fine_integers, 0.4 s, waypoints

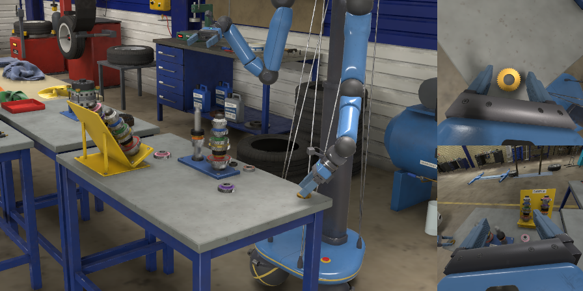R 459 -356 494, 91 28 -31, 30 -95 0, 94. L 518 360 29, 43 -46 -78, -72 -69 0, 71. Base. Camera 2038 1685 815, -61 -73 -30, -77 64 1
45950,-35624,49415,-23823,-3628,-17260,9400,51807,35977,2918,25120,-10772,8924,7135,0,0,0

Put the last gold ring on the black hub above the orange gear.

45949,-35613,49412,-23823,-3628,-17262,9400,51807,35977,2118,25125,-10834,8902,3135,-35,-2,-2
